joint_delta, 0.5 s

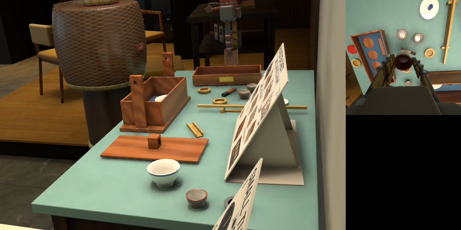R joints -8 28 41 86 2 24 -1, 578 77 961, 2 1 -100, 11 -99 -1, 52. Torso joints 429. Base. Camera 1074 -1478 1313, -42 84 -35, 90 42 -9

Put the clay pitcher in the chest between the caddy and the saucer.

R623434541587507442465492 B500500500
